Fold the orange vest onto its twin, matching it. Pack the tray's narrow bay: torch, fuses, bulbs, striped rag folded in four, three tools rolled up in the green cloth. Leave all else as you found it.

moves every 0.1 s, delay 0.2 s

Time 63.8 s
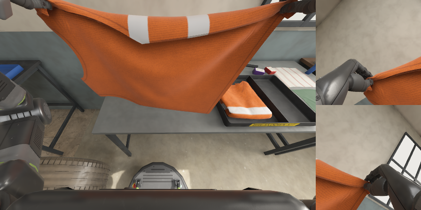C553 R571516326501558582501418558000t518545624i523561628m504557627r487548622l473549610e633551252 L431516335500558581500581442000t516458624i522443628m503445626r487453621l472451610e393575292 E500550

hold
R500499499
hold
hold
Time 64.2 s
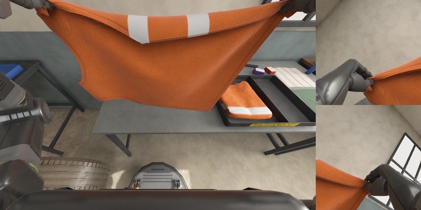C553 R571516326501558582501418558000t518545624i523561628m504557627r487548622l473549610e633551252 L431516335500558581500581442000t516458624i522443628m503445626r487453621l472451610e393575292 E500550

hold
hold
hold
hold
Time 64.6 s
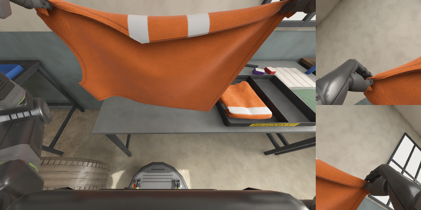C553 R571516326501558582501418558000t518545624i523561628m504557627r487548622l473549610e633551252 L431516335500558581500581442000t516458624i522443628m503445626r487453621l472451610e393575293 E500550

hold
hold
hold
hold
